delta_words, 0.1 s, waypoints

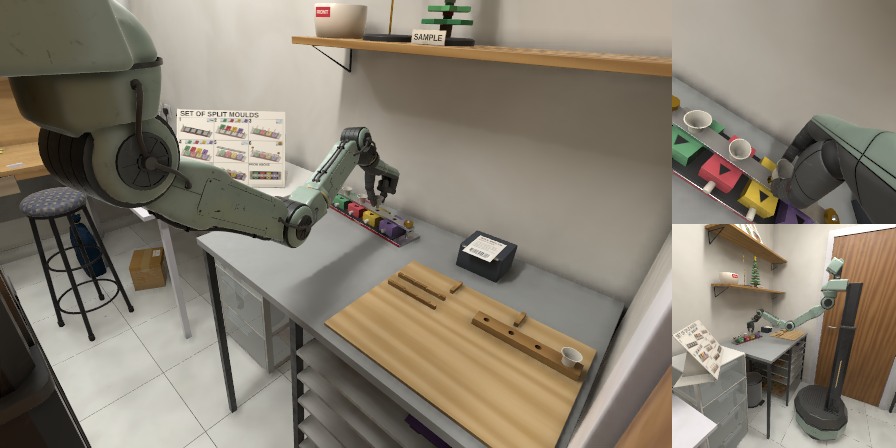R 157 500 1092, 4 100 3, 78 -5 63, 8, tips 19 37 149, 21 74 150, 8 54 75, -14 52 67. Base. Camera 594, 2 48 88, 100 -3 0

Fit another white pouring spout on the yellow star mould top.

R down 9 ccw 1 close 8t501508498i502493498m500500500r500500500 B500500500
